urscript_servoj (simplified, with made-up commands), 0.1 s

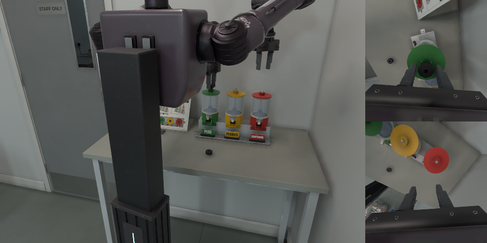R joints 125 34 -123 80 -83 30 84, 560 -252 1259, 0 1 -100, 71 -70 -1, 43. L joints 111 -2 -127 66 -63 34 -119, 572 5 1141, 0 0 -100, 99 -14 0, 42. Torso joints 913. Base. Camera -650 -433 1491, 82 41 -39, 44 -90 -2
right: servoj([2.1845, 0.5848, -2.1549, 1.3934, -1.4496, 0.5322, 1.4740])
right: rq_move(156)
left: servoj([1.9359, -0.0412, -2.2128, 1.1435, -1.1077, 0.5935, -2.0811])
left: rq_move(159)
set_torso([0.913])
set_base([0.000, 0.000, 0.0000])

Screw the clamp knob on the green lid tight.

left: servoj([1.8790, -0.0175, -2.1156, 1.1031, -1.2107, 0.5187, -1.6862])
set_base([0.000, 0.000, -0.0003])
